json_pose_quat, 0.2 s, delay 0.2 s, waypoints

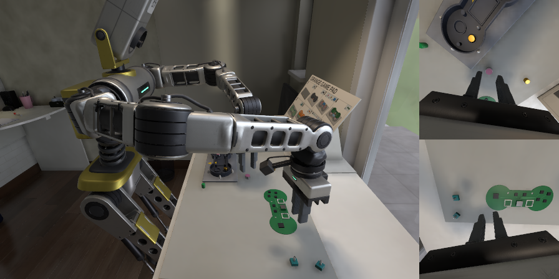R 541 -313 68, 0 0 -100, -21 98 0, 18. L 445 -80 56, 0 0 -100, 89 46 0, 32. Base. Camera 370 -725 470, -7 90 -43, 100 4 -7
{"right": {"position": [0.541, -0.313, 0.068], "rotation": [0.001, 0.106, -0.994, 0.002], "gripper": 0.018}, "left": {"position": [0.445, -0.080, 0.056], "rotation": [0.001, -0.518, -0.855, -0.001], "gripper": 0.032}, "base": [0.000, 0.000, 0.000]}

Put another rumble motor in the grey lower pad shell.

{"right": {"position": [0.541, -0.312, 0.066], "rotation": [0.000, 0.107, -0.994, 0.002], "gripper": 0.019}, "left": {"position": [0.444, -0.080, 0.053], "rotation": [-0.002, -0.522, -0.853, 0.000]}}
